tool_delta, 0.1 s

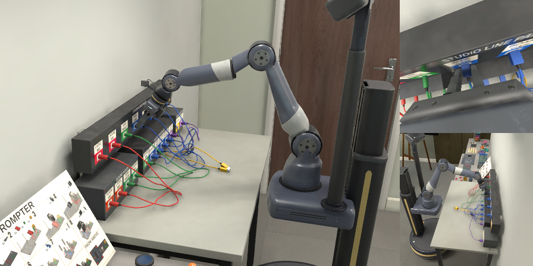R -214 561 1639, -55 82 13, 23 0 97, 24. Base. Camera 758, 1 34 94, 100 -3 0

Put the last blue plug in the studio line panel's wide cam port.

R500500500500500500508
